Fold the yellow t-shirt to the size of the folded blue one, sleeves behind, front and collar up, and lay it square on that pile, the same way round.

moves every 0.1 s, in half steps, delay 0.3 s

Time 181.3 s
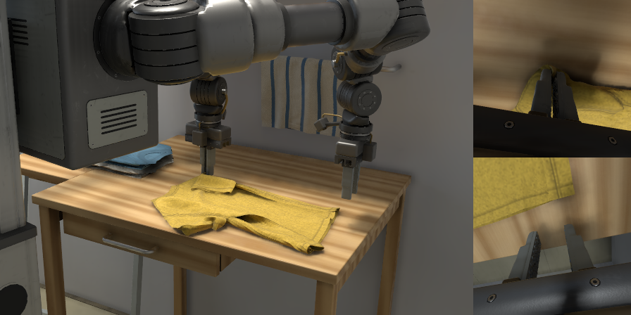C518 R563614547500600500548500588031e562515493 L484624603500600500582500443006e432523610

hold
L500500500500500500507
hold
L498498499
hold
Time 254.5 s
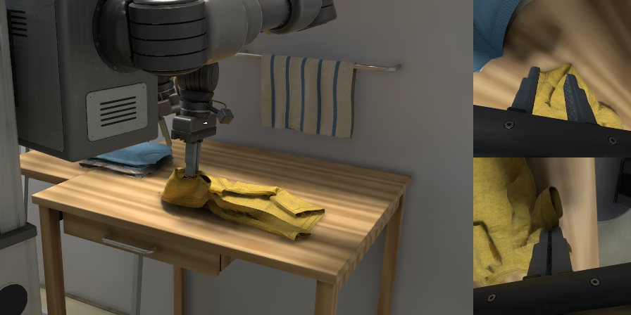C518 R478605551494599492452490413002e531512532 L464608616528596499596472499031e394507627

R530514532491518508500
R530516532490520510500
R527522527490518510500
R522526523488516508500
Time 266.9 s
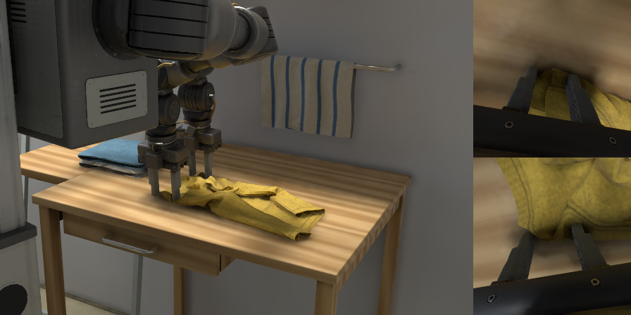C518 R461628573505599509588500452048e505530544 L479628610505599509588500452037e427522613

hold
hold
hold
L500502500500500500497
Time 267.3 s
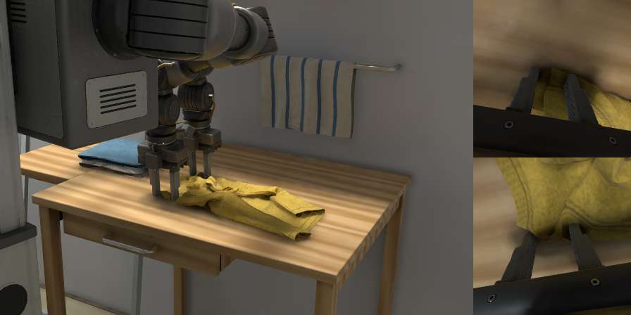C518 R461628573505599509588500452042e505530544 L479628610505599509588500452033e427522613

L500502500500500500509
hold
hold
hold
hold
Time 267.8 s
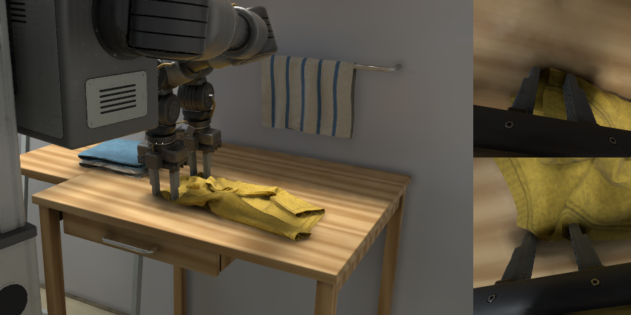C518 R461628573505599509588500452042e505530544 L479628610506599509588499452030e427522613

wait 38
R500500500500500500493 L500500500502500501495
hold
L500502500
hold
R497500500500500500494 L500502500500500500496
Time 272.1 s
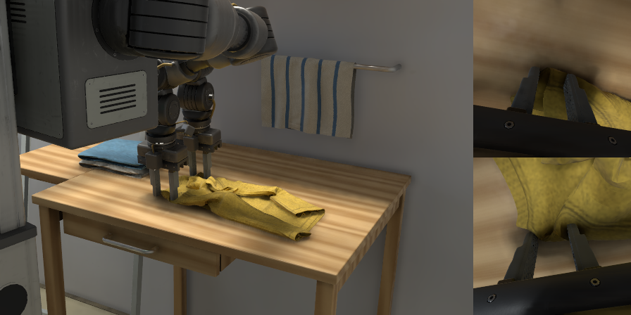C518 R461628573505599509588500452035e505530544 L479628610505599509588500452027e427522613

hold
L499502502
hold
R500500500500500500494 L499502502499500502495
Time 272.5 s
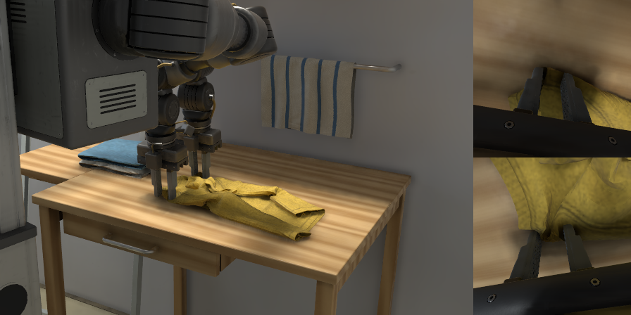C518 R460628573505599509588500452029e505530544 L479628610505599510588500452024e427522613

hold
R499500502 L498502499500500500500
hold
hold
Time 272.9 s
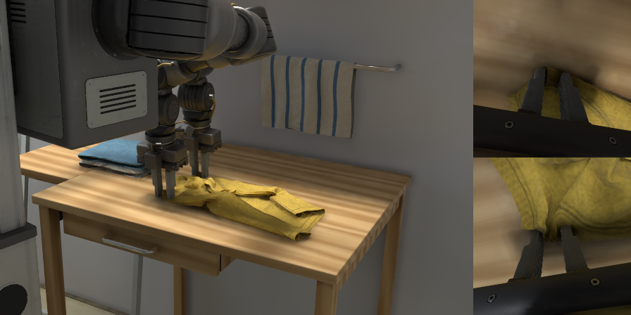C518 R460628573505599509588500452023e505530544 L479628610505599509588500452019e427522613

hold
R500500500500500500495 L499500502500500500495
hold
hold
L500502500
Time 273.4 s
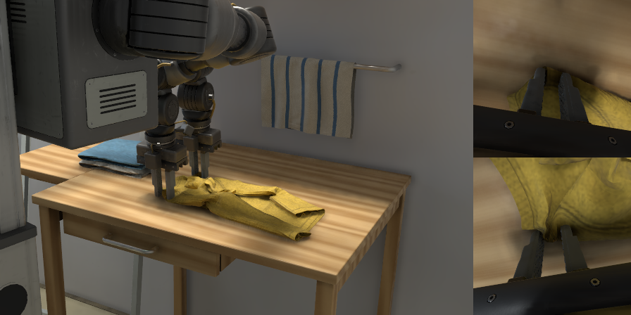C518 R460628574505599509588500452023e505530544 L479628610505599509588500452019e427522613

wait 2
R500500500500500500493 L500502500500500500496
hold
R499500502
hold
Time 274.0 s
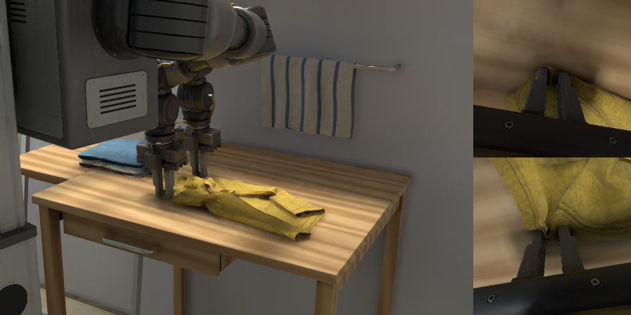C518 R460627574505599509588500452018e505530544 L479628610505599509588500452014e427522613

hold
R500502500500500500497 L497502500502500501497
R498502499500500500504 L497500500502500501505
R497500500500500500509
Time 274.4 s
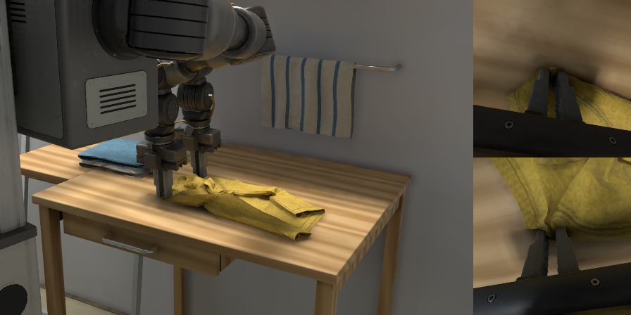C518 R460627574505599509588500452011e504530544 L479628610506599509588499452010e427522613

hold
hold
R500502500500500500495 L500502500500500500495
hold
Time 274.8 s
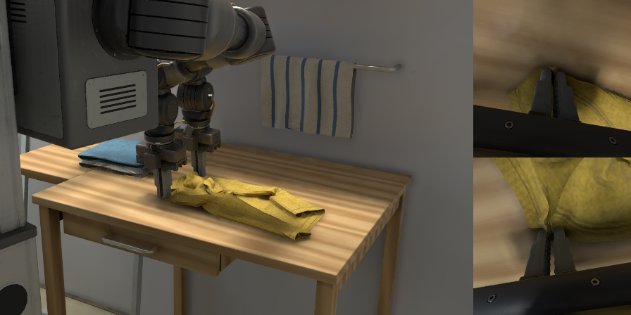C518 R460627574505599509588500452008e504530544 L479628610505599510588500452005e427522613

hold
hold
hold
hold
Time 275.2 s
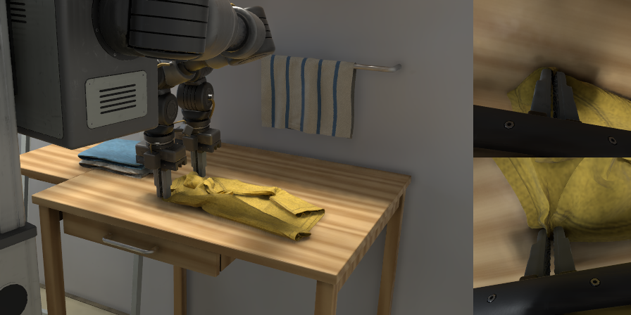C518 R460628574505599509588500452004e504530545 L479628610505599510588500452003e427522613

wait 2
R495494503502500501500 L497496503
R491488505 L495490503
R489484507502502504500 L495484503501502498500
R488482506502502504500 L495480503
R487480507502502504500 L493478505501502498500
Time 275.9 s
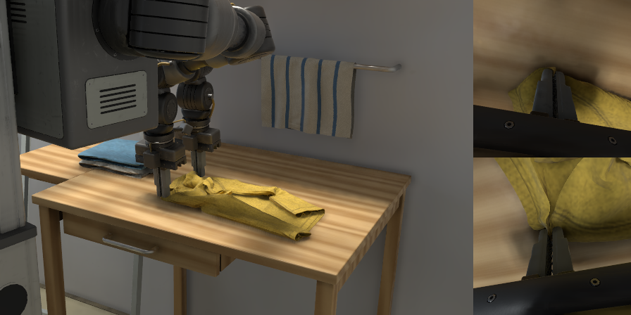C518 R459627574505599510588500452004e504530545 L478627610505599510588500452002e427521614

R487480507502502504500 L491478505501502498500
R485476509503502505500 L489478507501504498500
R484476510503504505500 L489476507
R484476510503504505500 L489476507502502501500
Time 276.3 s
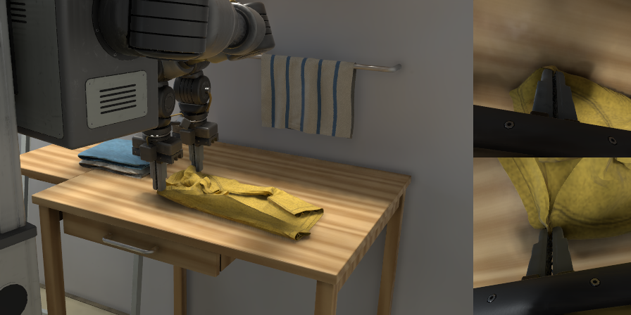C518 R457623576502599511587503451004e504528545 L477623611506599510587500451002e425518615

R485478509503502505500 L488478506502504501500
R487480507503502505500 L488480506
R488482506502502504500 L491480505501502498500
R492488504500502503500 L495488503
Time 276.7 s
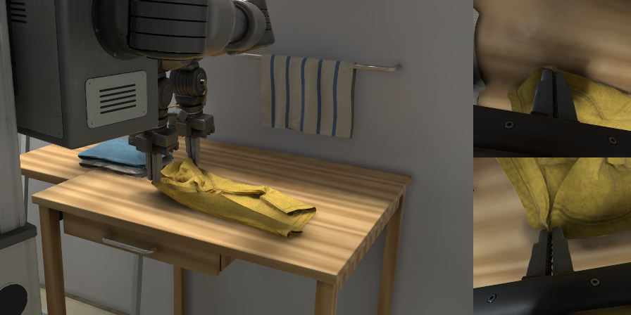C518 R453618578499599513586508449004e504525545 L475618613506599511586500449002e422515617

hold
hold
hold
hold
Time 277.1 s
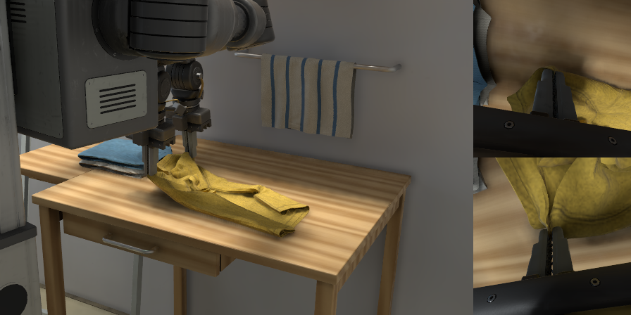C518 R451615579497599514585510448004e504523545 L473615614507599512585500448002e419512618

R500500500
R500502500
hold
hold
hold
